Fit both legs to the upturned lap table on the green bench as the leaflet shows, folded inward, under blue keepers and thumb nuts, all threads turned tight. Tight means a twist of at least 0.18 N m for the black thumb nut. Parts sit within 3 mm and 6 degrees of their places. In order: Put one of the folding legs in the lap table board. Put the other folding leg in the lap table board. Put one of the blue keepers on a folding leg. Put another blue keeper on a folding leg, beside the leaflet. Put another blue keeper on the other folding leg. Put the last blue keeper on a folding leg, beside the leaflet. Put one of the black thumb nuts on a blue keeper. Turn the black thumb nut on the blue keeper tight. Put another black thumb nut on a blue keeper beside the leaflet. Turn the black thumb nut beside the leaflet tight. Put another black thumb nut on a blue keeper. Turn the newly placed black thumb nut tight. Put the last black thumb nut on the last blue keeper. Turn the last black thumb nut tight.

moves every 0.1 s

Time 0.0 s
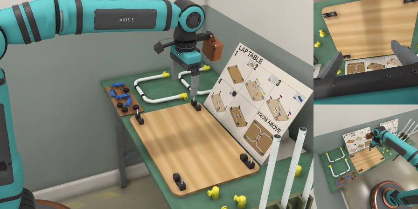C532 R520642506499600500456500590110

R499499500500500500497
R499501505500502500500
R500504514500506500493
R502510530500512500500
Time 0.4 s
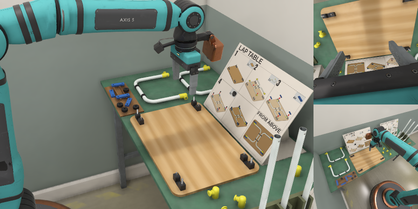C532 R520643507499600500458500591100

R504517547500519500491
R506524563500525500500
R506529575500530500490
R506531583500533500500
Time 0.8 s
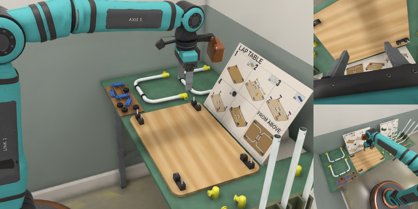C532 R522650525499600500482500598081

R507532586501535499491
R507532588501535499500
R507532588501535499491
R507532588501535500500
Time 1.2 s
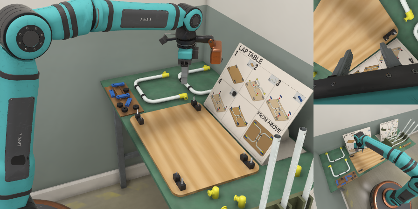C532 R524659551500600500518500598063

R507533588501535500491
R507533587501535500500
R507533587501535500491
R507533587501535500500
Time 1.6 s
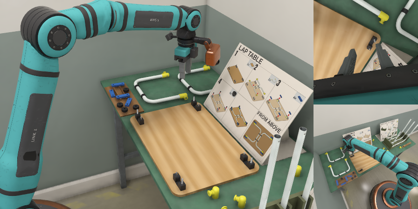C532 R526669577500600500552500586045

R507533587501535500491
R507533587501536500500
R507533587501536500494
R507533584501534500500
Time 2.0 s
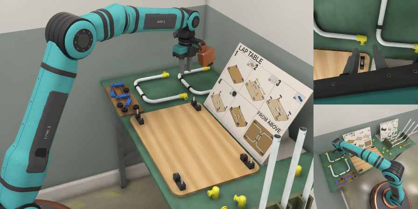C532 R529680604500600500579500561030

R507533577500531500500
R505532561500524500500
R503530540501516500500
R501523521501509499500
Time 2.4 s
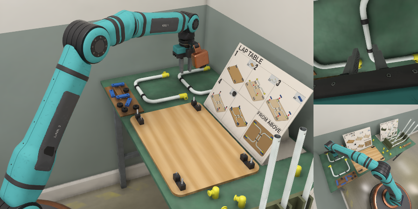C532 R530690622500600499592501540030

R501514508
hold
hold
hold
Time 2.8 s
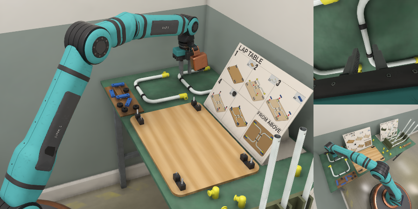C532 R530692623500600500593500538030

hold
hold
hold
hold
R499497498
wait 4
R501508498
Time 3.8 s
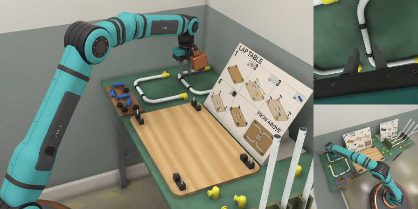C532 R530692623500600500593500538030

R502518498
R503529497
R502535498
R501534498
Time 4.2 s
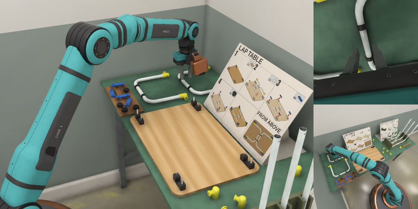C532 R531699623500600500593500538030

R500529498
R500519498
hold
hold
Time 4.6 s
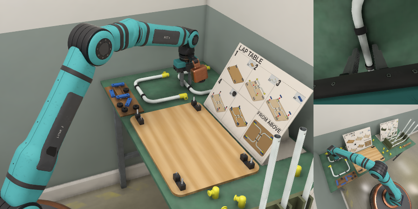C532 R531707622500600500593500538030

R500500499500501500470
hold
hold
hold
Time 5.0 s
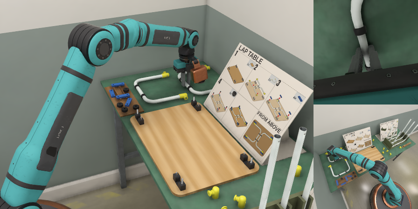C532 R531707622500600500593500537015

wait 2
R499489499
R499478499
R499458499
R498443496500498500500
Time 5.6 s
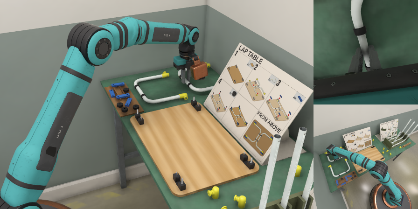C532 R531701622500600500593500537015

R490439482501492500500
R480447464500484500500
R469463446500476500500
R462478434500471500500
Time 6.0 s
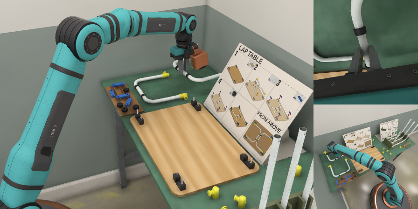C532 R526686613500600500586500551015

R459489428500468500500
R459495425500467500500
R463496424500466500500
R468497423500466500500
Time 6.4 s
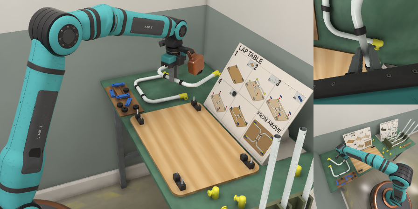C532 R514685591500600500563500577015

R476498422500466500500
R484498422500466499500
R493498422500466499500
R501497421500467499500
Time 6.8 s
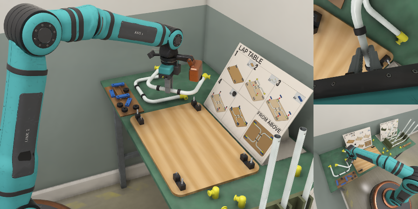C532 R510685568500600500533500595015

R510497421499467500500
R517497420499467500500
R524497420499466500500
R528497420500466500500
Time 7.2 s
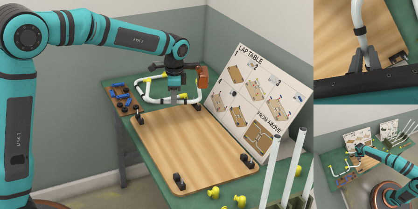C532 R515684545500600500498500600015

R529498424500468500500
R527498430500471499500
R522498444500477499500
R516498458500483499500
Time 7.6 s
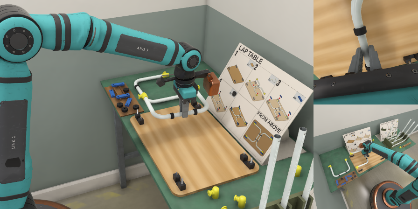C532 R523684525500600500469500595015

R510498474500489500500
hold
hold
hold
